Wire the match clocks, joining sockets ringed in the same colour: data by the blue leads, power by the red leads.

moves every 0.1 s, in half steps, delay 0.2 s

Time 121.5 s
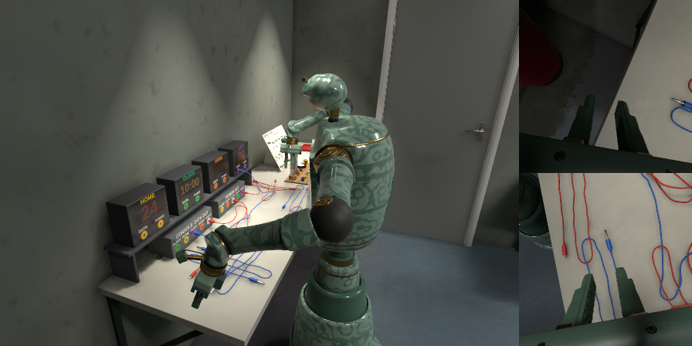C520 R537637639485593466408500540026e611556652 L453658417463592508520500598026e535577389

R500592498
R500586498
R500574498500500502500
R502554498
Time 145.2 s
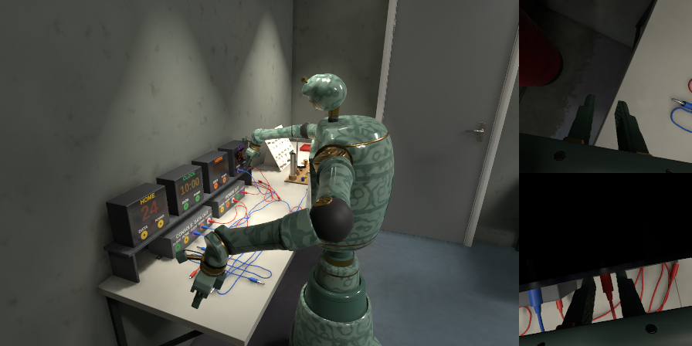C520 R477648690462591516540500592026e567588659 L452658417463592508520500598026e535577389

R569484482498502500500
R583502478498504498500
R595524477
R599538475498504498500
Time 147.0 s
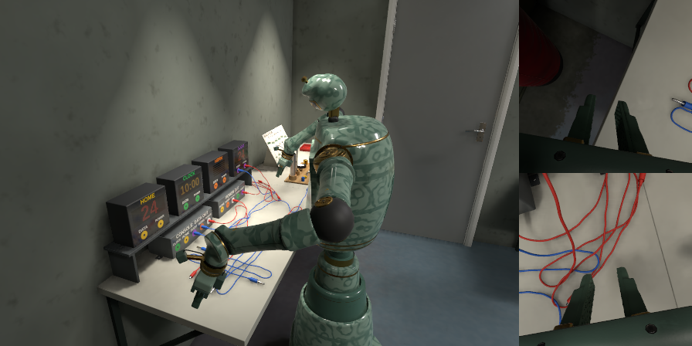C520 R525660678466592517545500589029e602568657 L452658417463592508520500598026e535577388

R502500502500502500500
hold
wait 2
B501497494
B503488480
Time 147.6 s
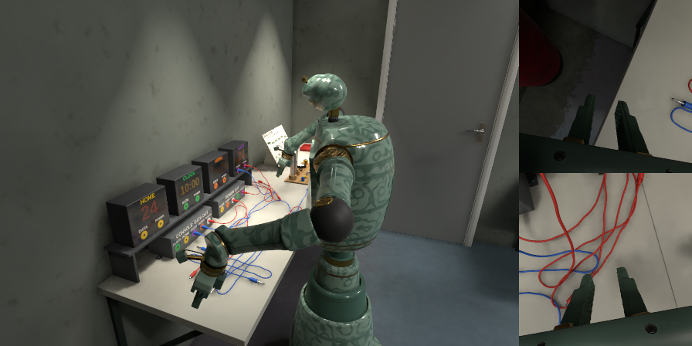C520 R526660678466592517545500589029e602568657 L452658417463592508520500598026e535577388

B507476463
B509468450
B510465445
B509469451
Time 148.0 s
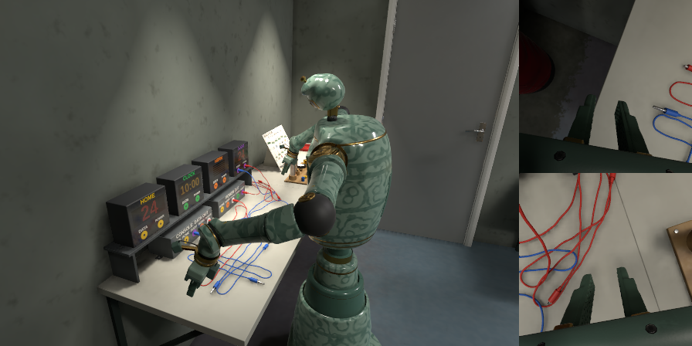C520 R537660688468592520552500585029e610568661 L445658434463592511528499596026e527577396

B507478465
B503490485
hold
hold
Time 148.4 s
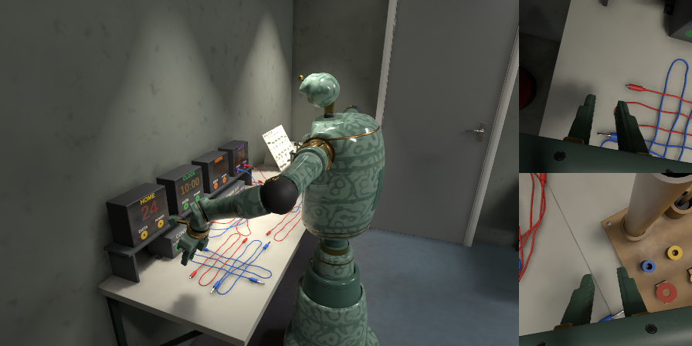C520 R559661706470593523562501578029e628568669 L434657465465592515540500592026e510577419

hold
hold
hold
hold
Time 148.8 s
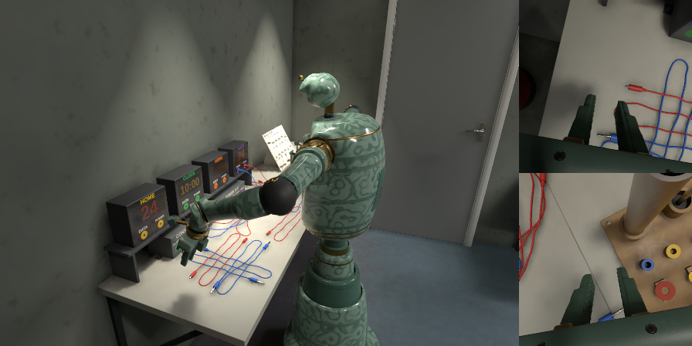C520 R558660705470592524562500578029e629568669 L434658464465592515540500592026e509577419

hold
R490498502
R478496503
R456494507
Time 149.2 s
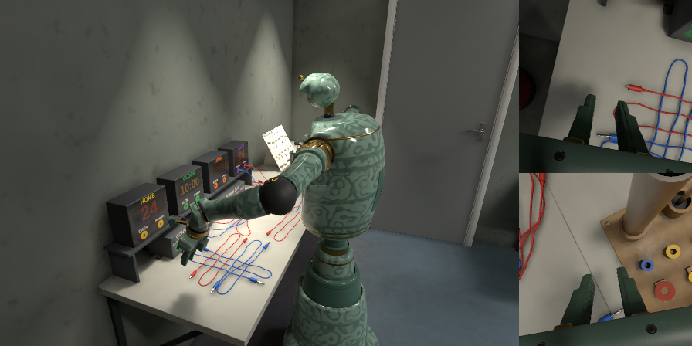C520 R558660705470592524562500578029e629568669 L434658464465592515540500592026e509577419

R438494508
R424494512
R414496512
R410502512
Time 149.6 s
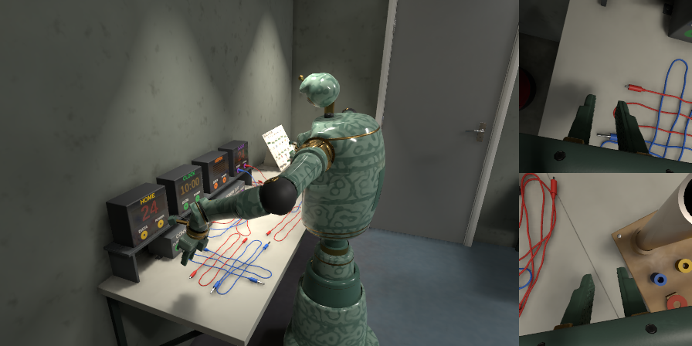C520 R547659706470593523562500578029e624572672 L434658464465592515540500592026e509577419

R408510512
R410520514
R414528512
R422526510502500500500
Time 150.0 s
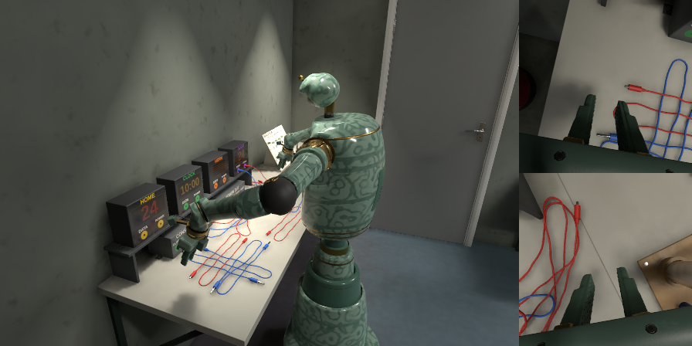C520 R528660709470593523562501578029e611583676 L434658464465592515540500592026e509577419

R434522508
R454516507
R472510505
R486504502
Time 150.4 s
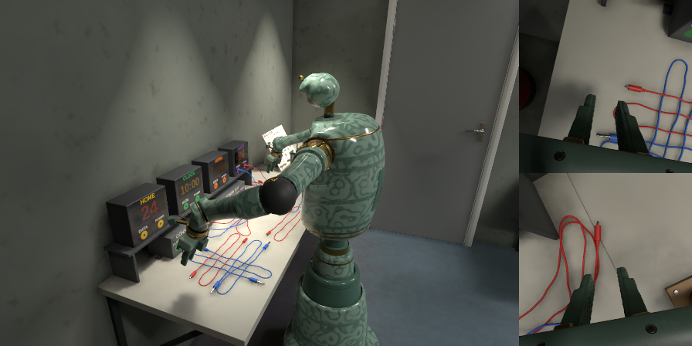C520 R512666711471593523562500578029e596593677 L434658464465592515540500592026e509577419

hold
hold
R502500500
R500502502500500500497
R494506508
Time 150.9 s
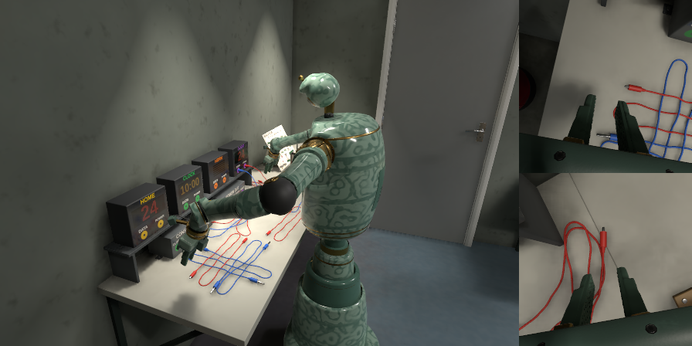C520 R509667711471593524562500578029e591595677 L434658464465592515540500592026e509577419

R484514516502500502500e476504499
R467526531504500504500e458516495
R455538543504500506497
R451546549504500506500
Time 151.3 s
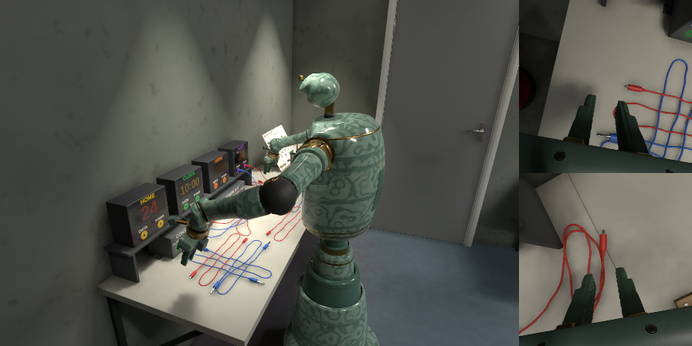C520 R507668713470592524562500578026e589596677 L434658464465592515540500592026e509577419

R453548549504500504500
R465546537504500504500
R477542521
R492532510
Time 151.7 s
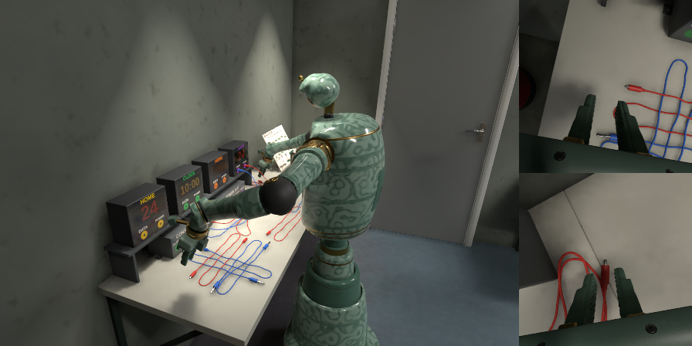C520 R497677723467591526562500578023e574604672 L434657464465592515540500592026e509578419

R498522502
hold
R500504500
hold
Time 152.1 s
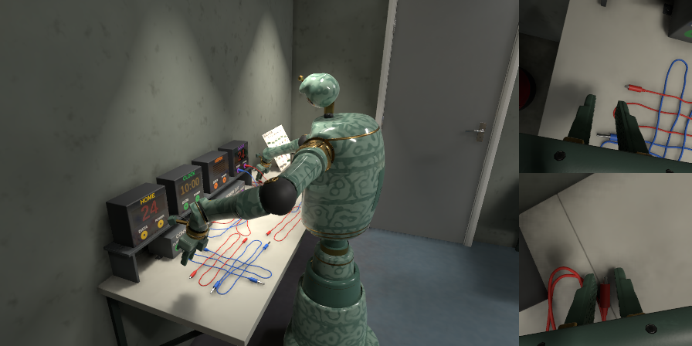C520 R494685725466590527562500578023e565608667 L434658464465592515540500592026e509578419

hold
hold
R502502500
R502504500
R500506498
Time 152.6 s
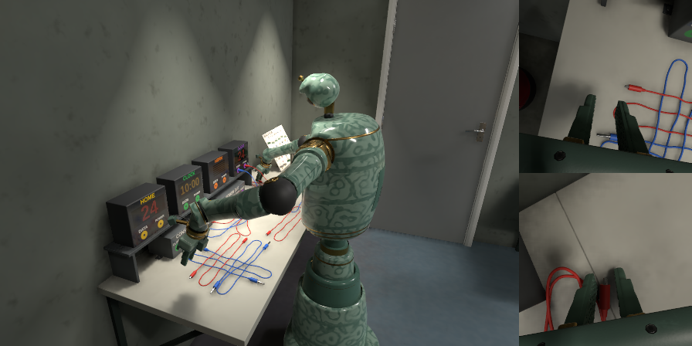C520 R494685726466590527562500578023e564609667 L434658464465592515540500592026e509578419

R500508498
R502508500
R500498500
hold
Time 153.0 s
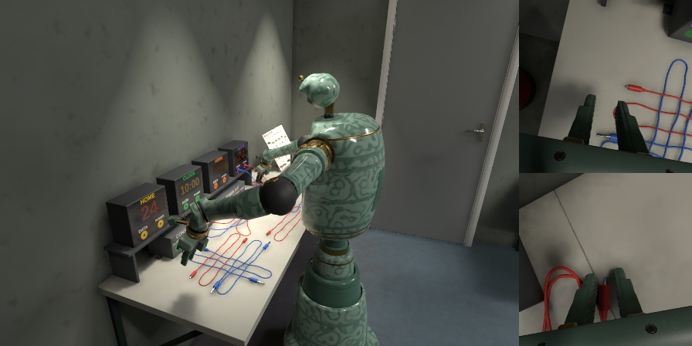C520 R494686725465590527562500578023e564609666 L434658464465592515540500592026e509578419

hold
R502500500
hold
hold
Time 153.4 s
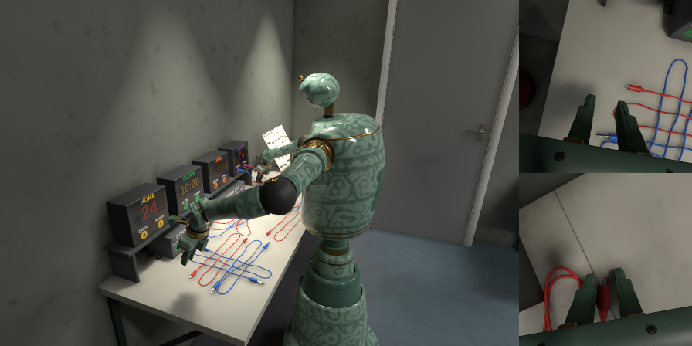C520 R494686725466590527562500578023e564609667 L434658464465592515540500592026e509578419

R506498496
R510498490
R512498486
R514498484
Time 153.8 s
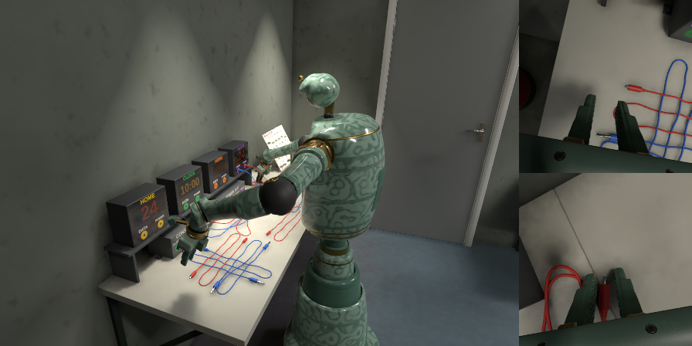C520 R495686725466590527562500578023e565609667 L434658464465592515540500592026e509578419

R514500484
R512500486
hold
hold
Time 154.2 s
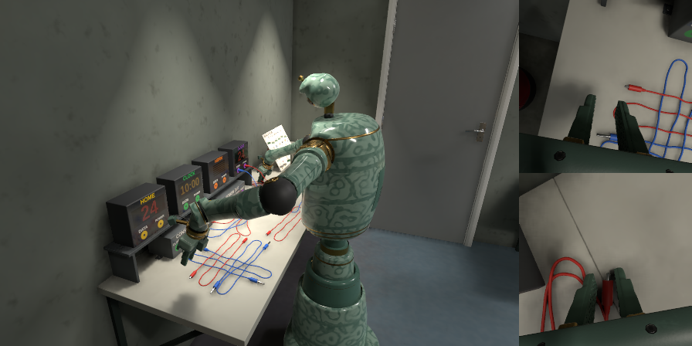C520 R498686722466590527562500578023e571608670 L434658464465592515540500592026e509578419

hold
hold
R502498500500500500477
hold
hold
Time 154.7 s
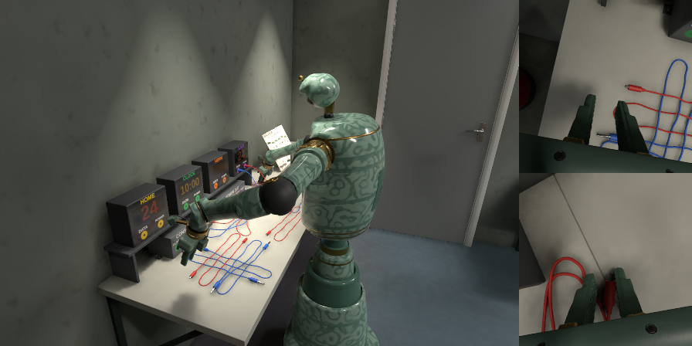C520 R498686721466590527562500578023e573608670 L434658464465592515540500592026e509578419

hold
hold
R502500504
R504500508
R506498512
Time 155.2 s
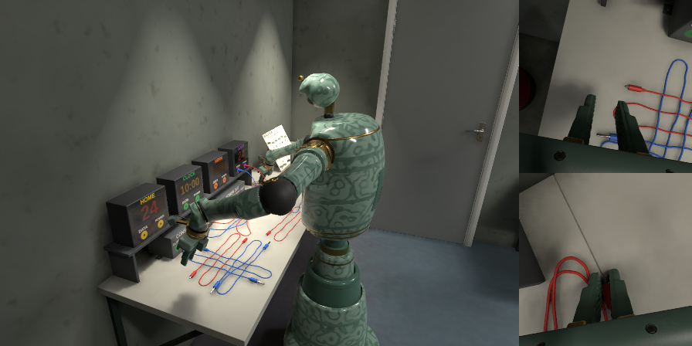C520 R498686721466590527562500578012e573608670 L434658464465592515540500592026e509578419

R506498512500500500510
R504500506500500500506
R502500502
hold
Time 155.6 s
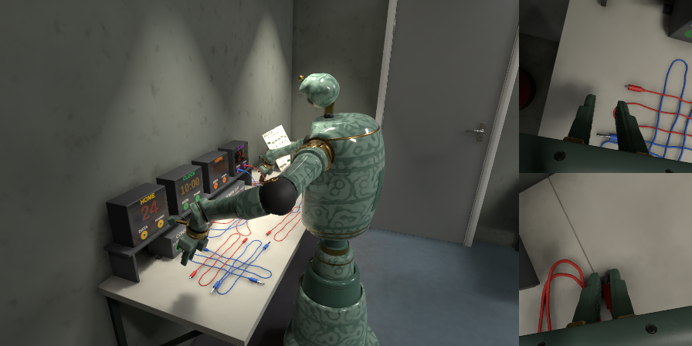C520 R499686723466590527562500578022e572608670 L434658464465592515540500592026e509578419

hold
R506498494
R512498488
R518500486
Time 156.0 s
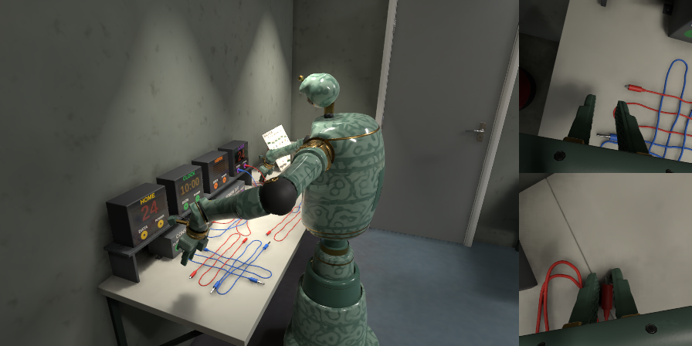C520 R499686724466590527562500578018e572608670 L434658464465592515540500592026e509578419

R516500488
R510498494
hold
hold
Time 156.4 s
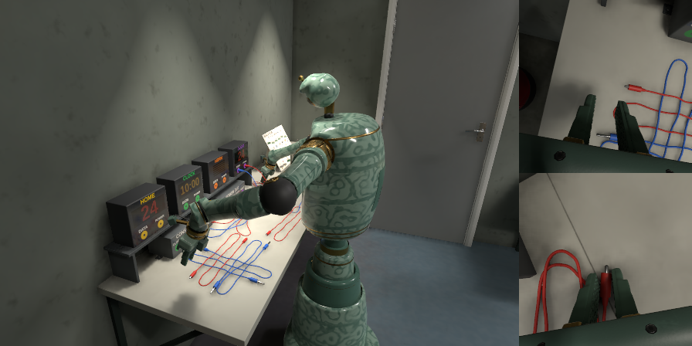C520 R502686721466590527562500578018e577607672 L434658464465592515540500592026e509578419

hold
hold
R498500500
hold
hold
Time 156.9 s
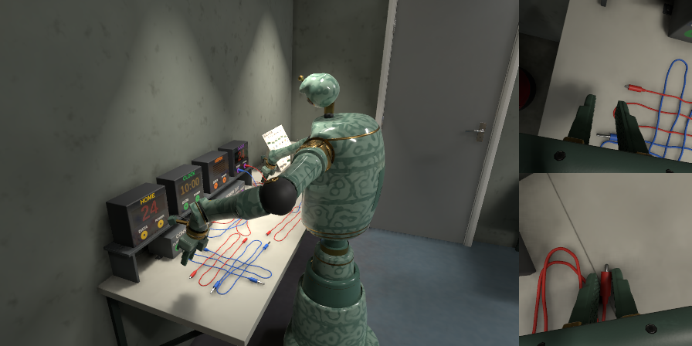C520 R503686721466590527562500578018e578607672 L434658464465592515540500592026e509578419

hold
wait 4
R500498500500500500503
hold
hold
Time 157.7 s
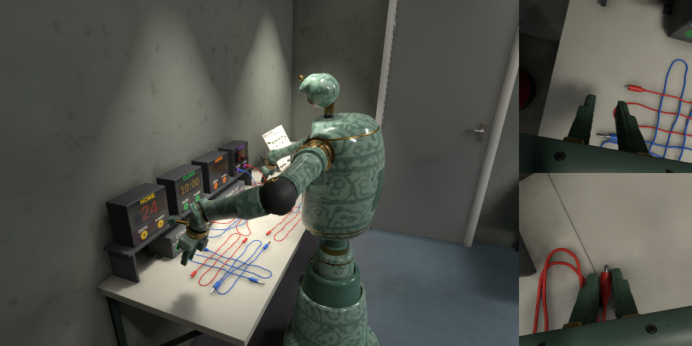C520 R502686721466590527562500578018e578607672 L434658464465592515540500592026e509578419

R504500498500506500500
R506500494500514500500
R508500492502520500500
R508500492502520500500
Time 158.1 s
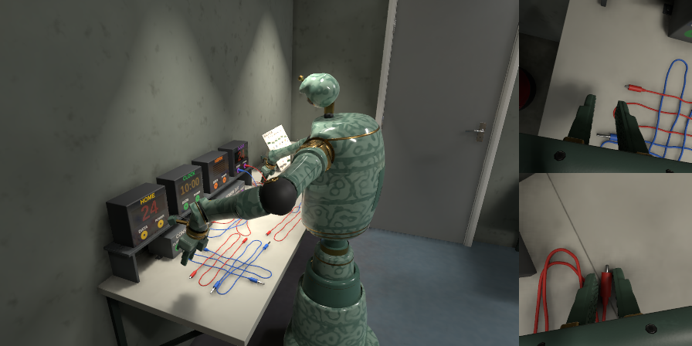C520 R502686721466590528564500577021e578607672 L434658464465592515540500592026e509578419

R506500496500512500500
hold
hold
hold
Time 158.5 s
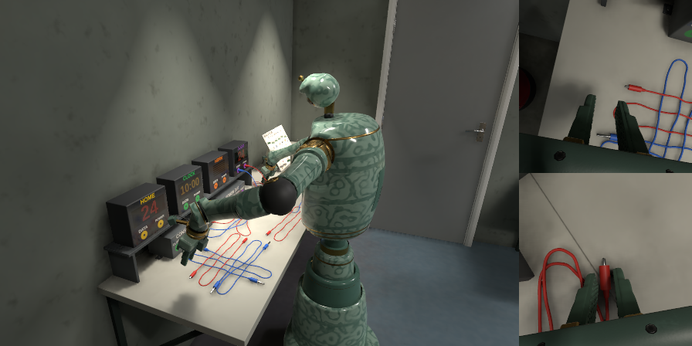C520 R504686720470590532573500569021e579607672 L434658464465592515540500592026e509578419

hold
hold
R500498498
hold
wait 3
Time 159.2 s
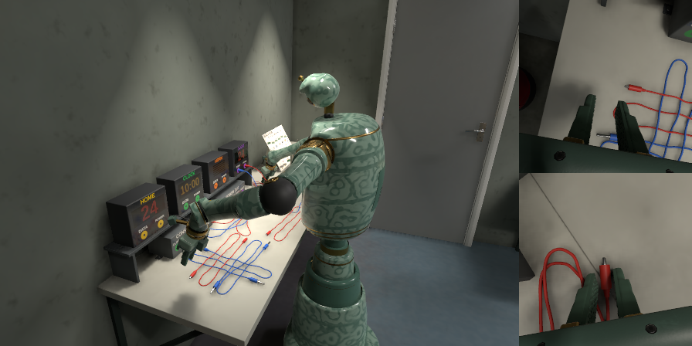C520 R504686719470590532573500569021e579607672 L434658464465592515540500592026e509578419

R500500498500500500479
hold
hold
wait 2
R504494498
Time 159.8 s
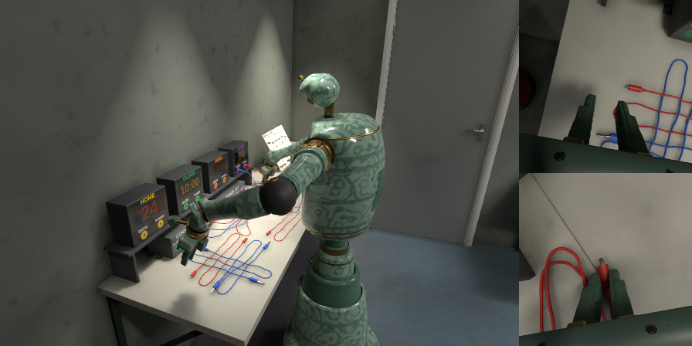C520 R504686719470590532573500569011e579607672 L434658464465592515540500592026e509578419

R506486496
R508472492
R510462488
R512458486
R512460486
